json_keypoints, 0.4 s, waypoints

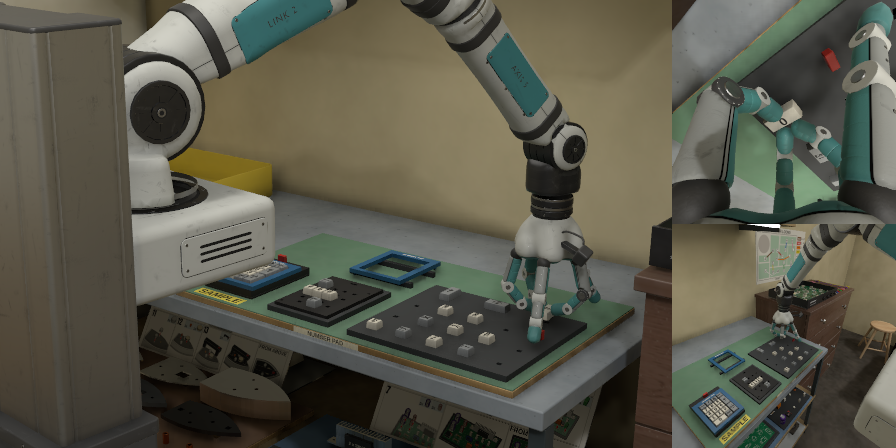R 662 -150 37, 0 0 -100, -11 99 0, 15, tips 0 -16 133, 95 -31 143, 8 13 133, -8 13 132, -97 -31 142. Base. Camera -658 -990 640, 69 66 -29, 69 -72 0
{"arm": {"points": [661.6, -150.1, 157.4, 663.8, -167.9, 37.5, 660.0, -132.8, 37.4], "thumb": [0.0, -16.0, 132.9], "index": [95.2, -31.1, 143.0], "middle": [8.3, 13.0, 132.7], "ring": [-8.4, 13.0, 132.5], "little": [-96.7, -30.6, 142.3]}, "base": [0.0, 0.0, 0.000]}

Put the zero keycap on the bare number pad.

{"arm": {"points": [639.0, -114.8, 180.8, 638.7, -125.0, 60.8, 640.2, -104.6, 60.8], "thumb": [0.0, -10.0, 128.7], "index": [99.5, -32.6, 139.6], "middle": [8.3, 7.1, 129.7], "ring": [-8.4, 8.0, 130.5], "little": [-99.7, -32.6, 140.2]}, "base": [0.0, 0.2, 0.000]}
